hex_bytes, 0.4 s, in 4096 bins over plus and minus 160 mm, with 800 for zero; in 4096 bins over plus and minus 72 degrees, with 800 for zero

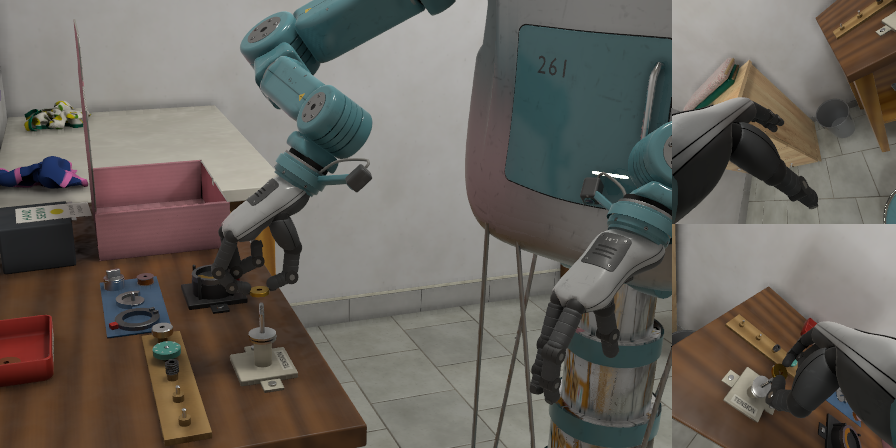R -92 405 913, 2 100 -7, -95 0 -30, 9, tips 18 30 107, 18 63 109, 6 45 63. L 241 406 743, 0 100 0, 75 0 66, 96, tips 15 12 123, 21 -106 124, 4 -106 125. Camera 1306, 0 33 94, 100 0 0

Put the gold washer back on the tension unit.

7E37F585E800800800FFF800800800800800800800800800800800800800800800000800800800800800800800800800
